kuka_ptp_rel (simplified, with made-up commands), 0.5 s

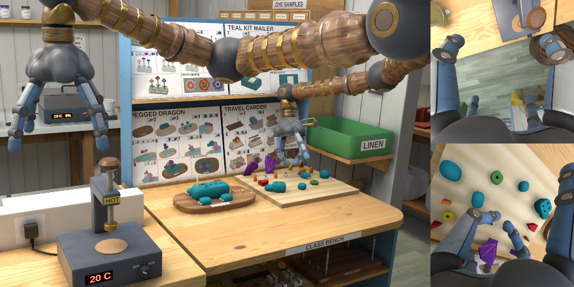R joints 65 68 -92 56 84 -93 -57, 614 -624 949, -25 24 -94, 67 74 1, 14, tips 0 -17 178, 137 0 165, 0 16 177, -136 0 166. L joints -24 75 70 98 -77 -111 20, 676 448 1257, 0 0 -100, 0 -100 0, 195, tips 0 110 179, 110 0 179, 0 -110 179, -110 0 179. Torso joints 522. Base. Camera -66 1056 1490, 51 -82 -26, -84 -54 4

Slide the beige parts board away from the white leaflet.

R: PTP_REL {A1 -0.58, A2 -0.56, A3 0.02, A4 -1.39, A5 -0.39, A6 0.41, A7 -0.79}
R: GRIP(13.9)
R: SET_index({index_x 1.2, index_y 0.0, index_z -1.2})
L: PTP_REL {A1 -0.06, A2 0.00, A3 -0.03, A4 0.07, A5 -0.02, A6 -0.02, A7 0.00}
